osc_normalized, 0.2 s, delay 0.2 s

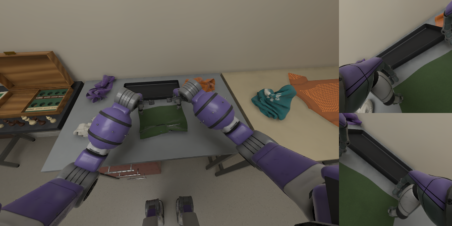R 550 -85 842, -1 0 -100, 99 11 -1, 33, tips 15 23 124, 21 71 125, 4 71 125, -13 72 121. L 530 114 844, 0 0 -100, -99 -10 0, 33, tips 15 -23 125, 21 -71 125, 4 -71 125, -13 -72 122. Base. Head -5 55. Camera 143 -6 1341, 57 -5 -82, -9 -100 0

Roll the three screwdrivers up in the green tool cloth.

[-0.004, -0.004, -0.070, 0.000, 0.000, 0.000, 0.32, 0.000, 0.000, 0.000, 0.000, 0.000, 0.000, 0.000, 0.000, 0.000, 0.000, 0.000, 0.000, -0.002, -0.004, -0.066, 0.000, 0.000, 0.000, 0.32, 0.000, 0.000, 0.000, 0.000, 0.000, 0.000, 0.000, 0.000, 0.000, 0.000, 0.000, 0.000, 0.000, 0.000, 0.000, 0.000, 0.000]
